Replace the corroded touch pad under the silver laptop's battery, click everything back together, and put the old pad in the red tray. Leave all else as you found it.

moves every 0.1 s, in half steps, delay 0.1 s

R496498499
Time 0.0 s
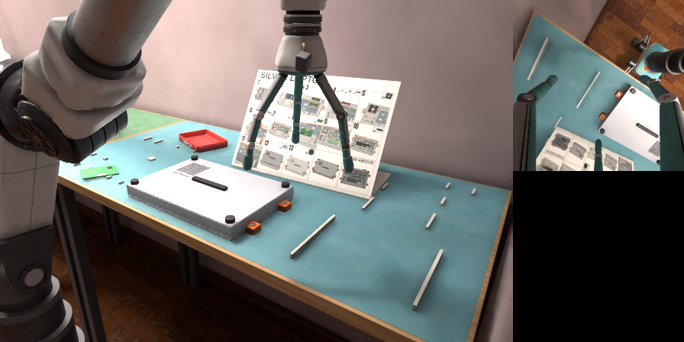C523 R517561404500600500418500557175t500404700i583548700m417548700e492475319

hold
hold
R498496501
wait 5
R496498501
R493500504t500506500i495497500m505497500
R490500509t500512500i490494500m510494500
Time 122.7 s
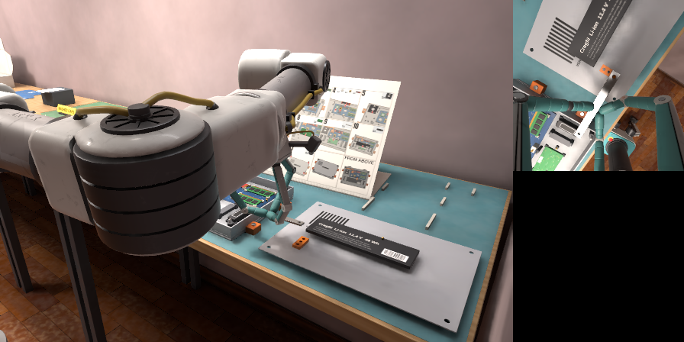C523 R501598409504600505441506420007t500485667i505505665m494505665e477532319

R393496590505502497500
R395496590505500497500e536494567
R395498590506500498500e535492578
R396498591506500498500e536486588
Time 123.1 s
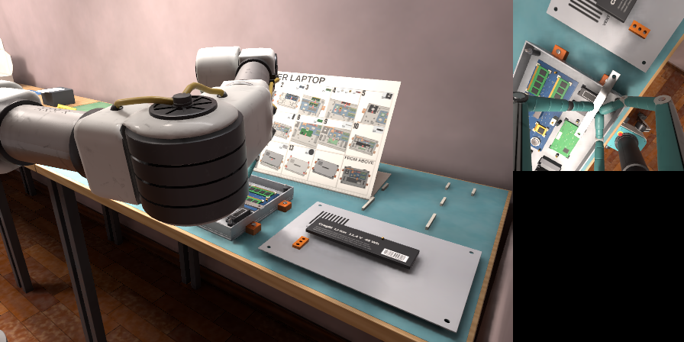C523 R483597425507599508440510420007t500485667i505505665m494505665e484531331

R397504589506500498500
R404512583
R419522569504500499500
R439534551
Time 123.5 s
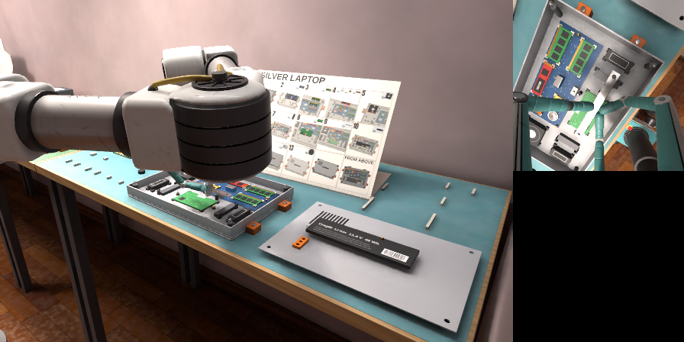C523 R467600440508599510440512421007t500485667i505505665m494505665e489530349

R461536531
R479530514
R489518507
hold
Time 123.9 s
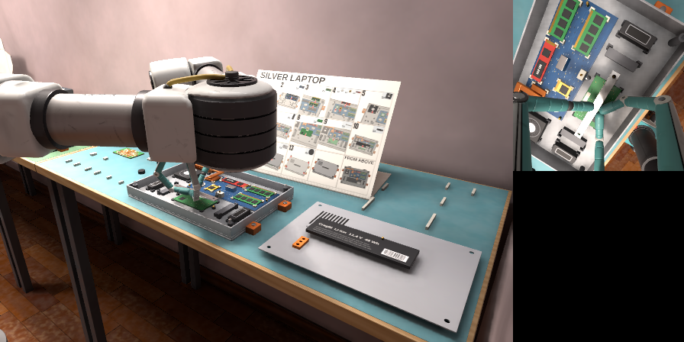C523 R462605444508599511440513421007t500485667i505505665m494505665e491532355

hold
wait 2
R499502498
R499506498
R499512498
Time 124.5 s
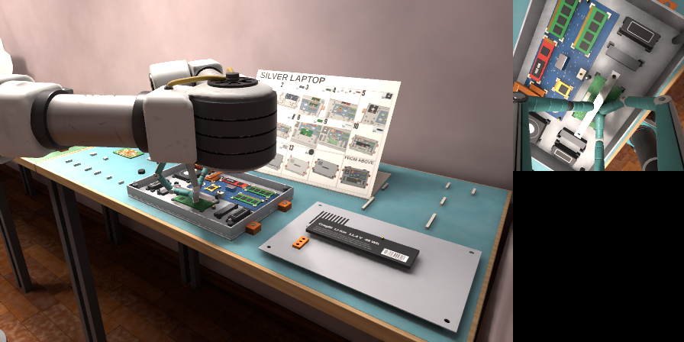C523 R462606444508599511440513421007t500485667i505505665m494505665e491532355

R498514501
R498514501499502498500
R498510501
R496506499
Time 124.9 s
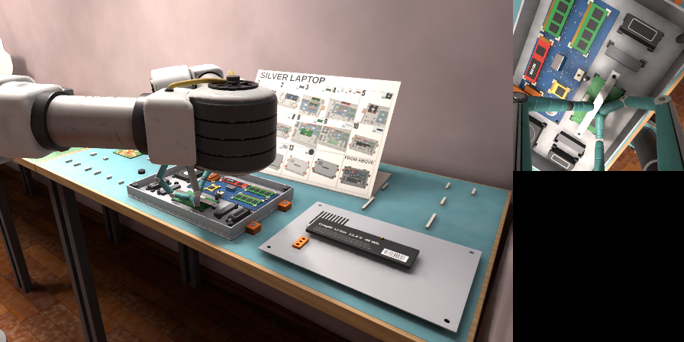C523 R462609444508599511440513421007t500485667i505505665m494505665e491533355

R498504499
hold
hold
R498498499t500506497i498496498m502497498
R498496499t500499499i506501501m494501501
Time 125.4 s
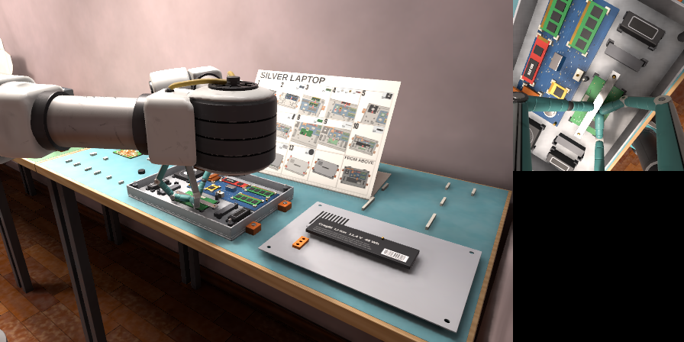C523 R462609444508599511440514421007t500485666i505505665m494505665e491533355

Rt500490500i515506502m485506502
Rt500488501i518508503m483508503
R496496499t500489502i514508502m487507502
Rt500496501i509506501m492505501
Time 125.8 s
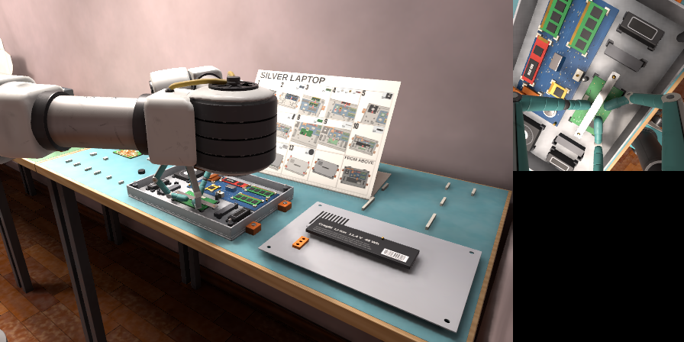C523 R462609444508599510440513421034t500475667i520511667m480511667e491533355

R495498497i506504501m495504501
R495498497i505503501m496503501
R495490497
R495482497i502501502m498501502
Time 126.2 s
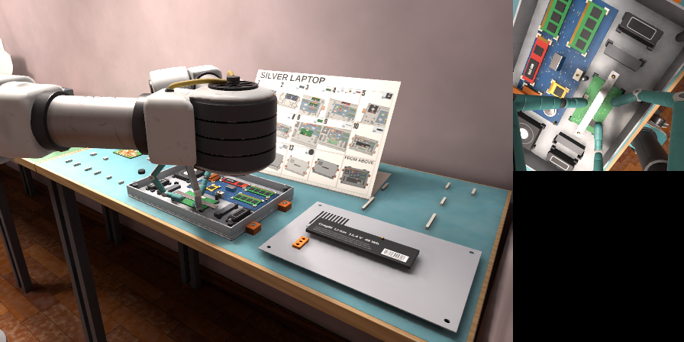C523 R462609444508599510440513421045t500473668i526515667m475515667e491533355

R496476499i499500501m500500501
R498474499i496498500m502499500
R498480501i496498499m503498499
R498488501
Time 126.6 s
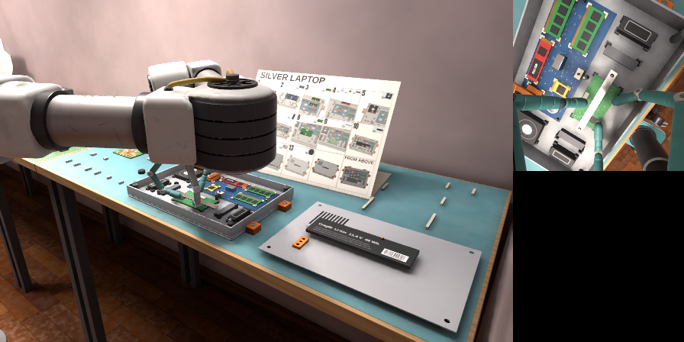C523 R462605444508599510440513421045t500473668i526515668m474515668e491532355

hold
hold
R498488499t500497500i502501500m498501500
R501474496t500492514i507504515m493504515
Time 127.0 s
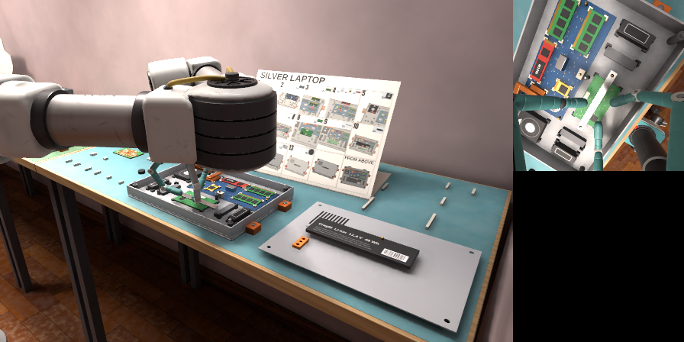C523 R462604444508599510440513421043t500472668i524514668m476514667e491532355

R510450491t500486530i512507530m488507530e496482478
R523432484t500484528i514508528m486508528
R544428472t500486515i513507515m487508515
R566438460499500502500t500491504m493504504
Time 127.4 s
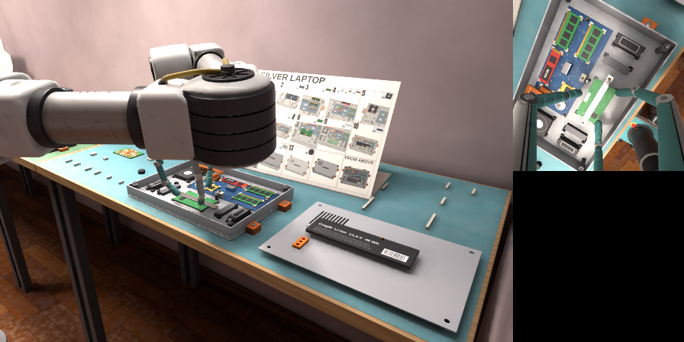C523 R466595441508599511440514421082t500453699i541524698m458524698e490529351

R589460446497500503500t500495501i504502501
R603478436495500503500
R610492432495500503500
R614496429495500503500
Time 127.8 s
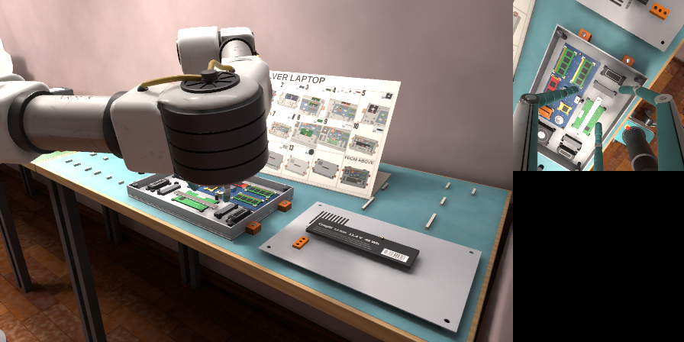C523 R483590431506599508440510421091t500448700i545526699m455526699e486529337

R616498430495500503500
R616496430
R616498430494500502500
R616498428494500502500
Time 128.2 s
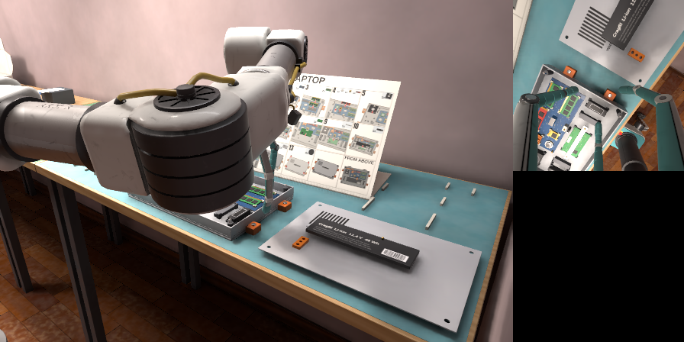C523 R503590419503600506439507421091t500448700i545526699m455526699e482531329

R616496428494500502500
R614496431494500502500
R614496429494500502500
R614498431494500502500
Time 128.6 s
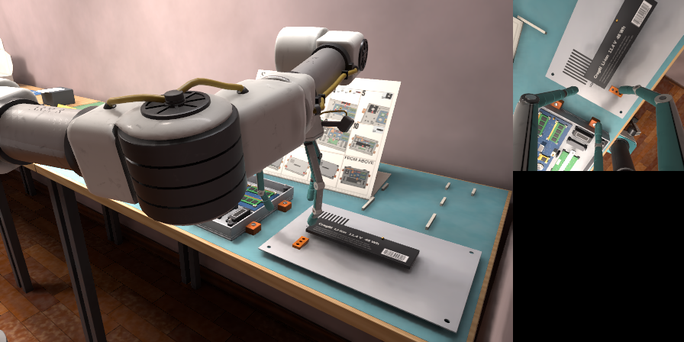C523 R524590406501600502439502420091t500448700i545526699m455526699e481531327

R609502434496500501500
R598506439
R573516454498500499500
R550520468
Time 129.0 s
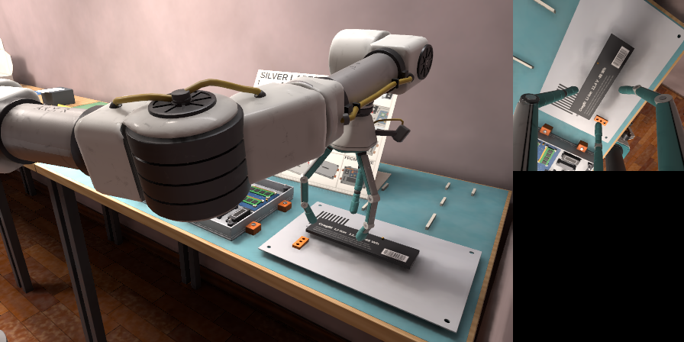C523 R542591396499600501439500420091t500448700i545526699m455526699e483531329

R525520483
R508514492
R499508498
hold
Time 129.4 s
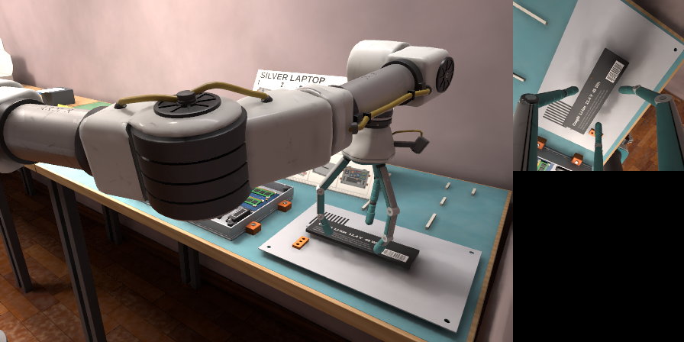C523 R545595393500600500439500420091t500448700i545526699m455526699e483532329

hold
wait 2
R496500499
R498506499
R498514499
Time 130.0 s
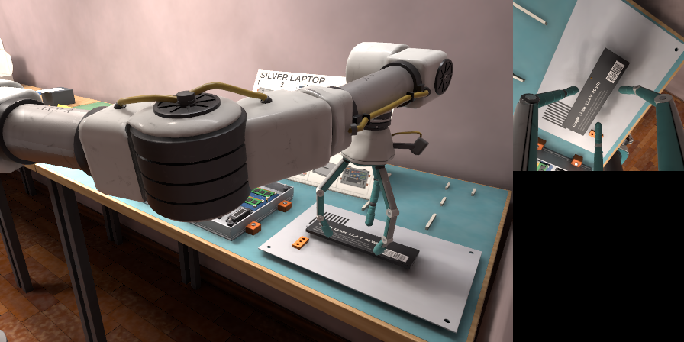C523 R545595393500600500439500420091t500448700i545526699m455526699e483532329

R498520501
R496518501
R496514501
hold
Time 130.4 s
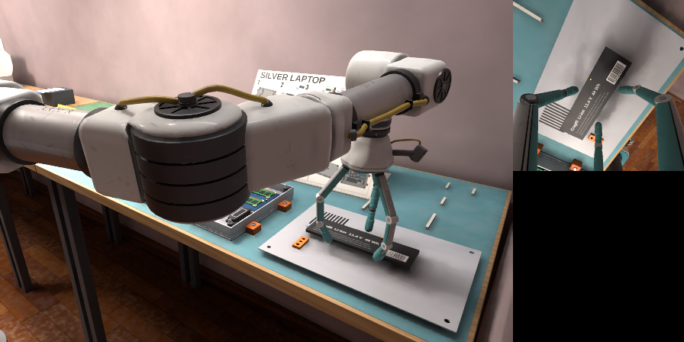C523 R545599393500600500439500420091t500448700i545526699m455526699e483532329

hold
hold
hold
Rt500506500i495497500m505497500
Rt500511496i490494496m510495495
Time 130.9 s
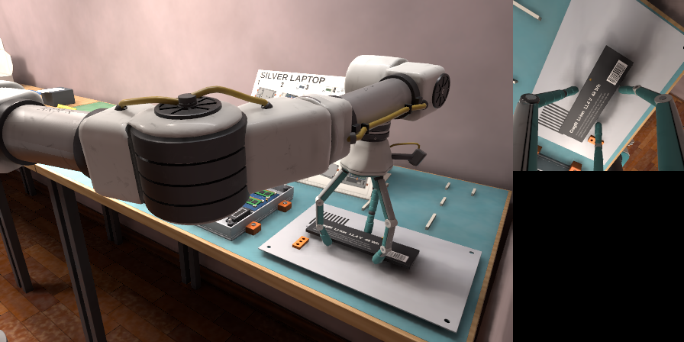C523 R545600393500600500439500420089t500449700i545526699m456525699e483532329

Rt500504500i495497500m505497500
Rt500506500i492495500m508495500
Rt500510500i489492500m511492501
Rt500512499i487492499m513492499
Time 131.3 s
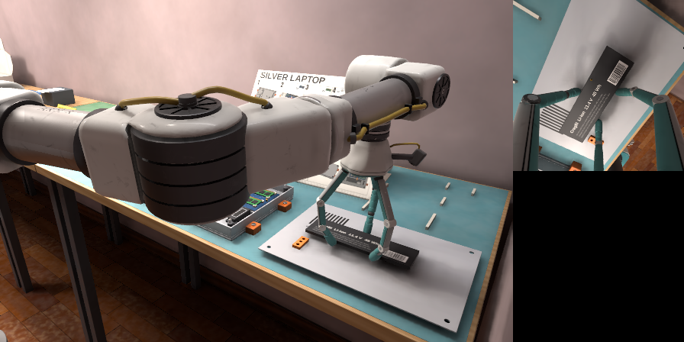C523 R545600393500600500439500420072t500454699i535521699m465521698e483532329

Rt500516498i487491498m513490498
Rt500517498i490491498m509490498
Rt500516498i494490498m507489498
Rt500515498i495489498
hold
Ri496488498m506488498
R498492499
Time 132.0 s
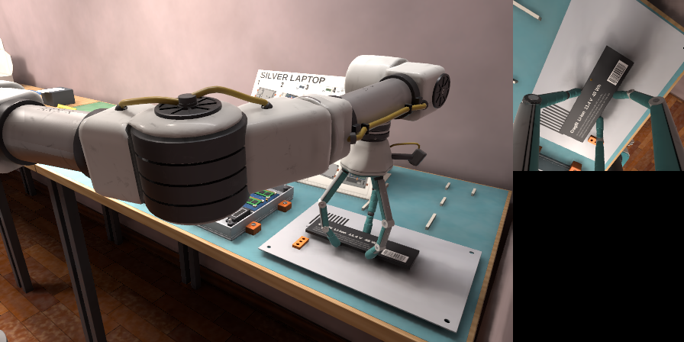C523 R545600393500600500439500420066t500455699i531521699m470521698e483532329

R498488499m505487498
R492476502
R482462509i497489499m504487499
R460454521
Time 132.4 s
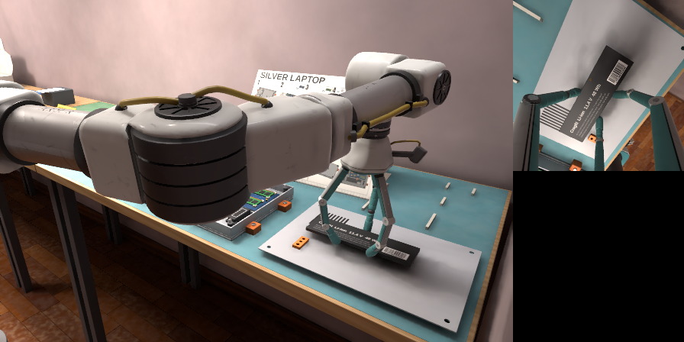C523 R545597394500600500439500421066t500454699i531520698m469520698e482532329

R437452535
R413460548i498488499m503487498
R398474560
R387488565
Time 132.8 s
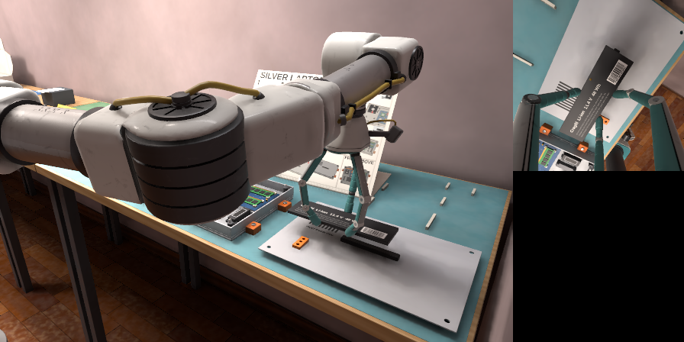C523 R532591401501600500439501421067t500454699i531519699m469519699e482531328

R381494568
R380494569501500502500
R379496567
R381496566
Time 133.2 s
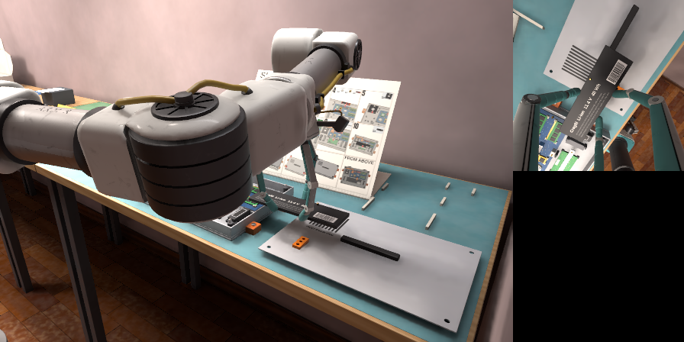C523 R512590413501600500439500421067t500454699i531519699m469519699e483532330

R381496566
R381496568e518498545
R381496568e520496551
R381496568e520492561
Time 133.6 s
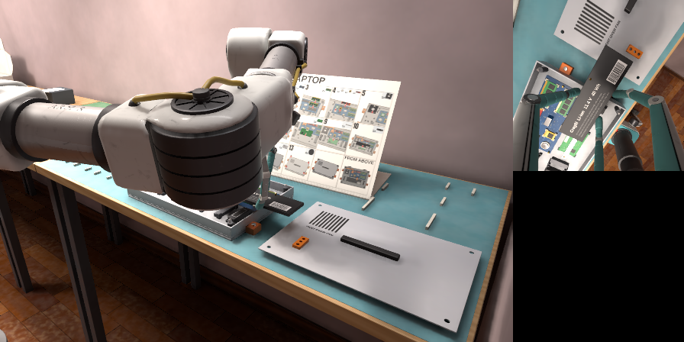C523 R492590425501600500439500421067t500454699i531519699m469519699e486532338

R379496567e520496569
R382498564
R386504563
R403512555
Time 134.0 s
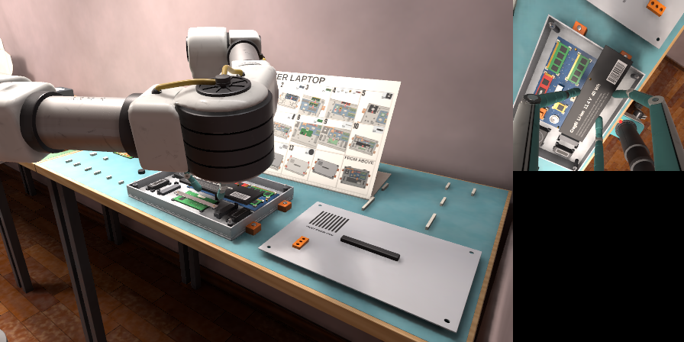C523 R472591437500600500439500421067t500454699i531519699m469519699e490531351

R424522543
R449526526
R472522511
R487514505
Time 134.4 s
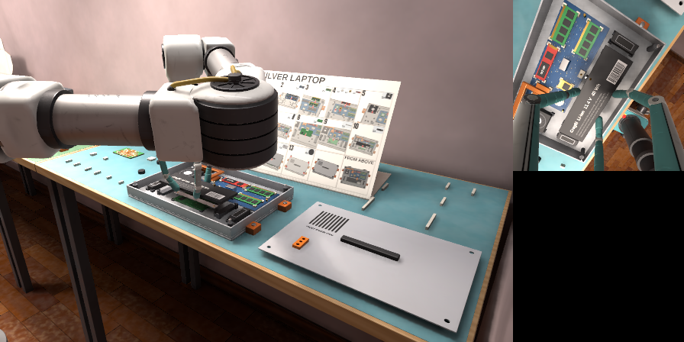C523 R461595443500600500439500421067t500454699i531519699m469519699e491533360

hold
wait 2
R498496499
hold
R498498499
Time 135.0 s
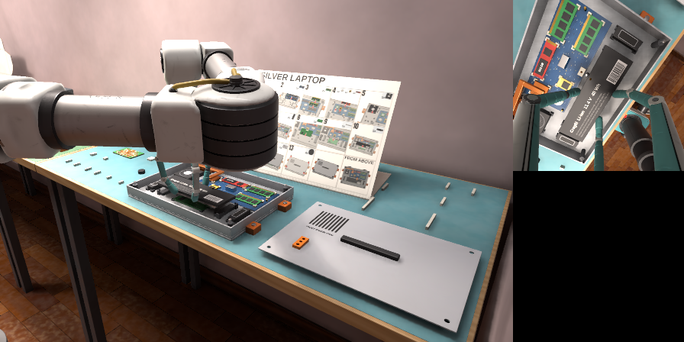C523 R461596443500600500439500421067t500454699i531519699m469519699e491533360

R498502499
R498506499
R496510499
R496514501
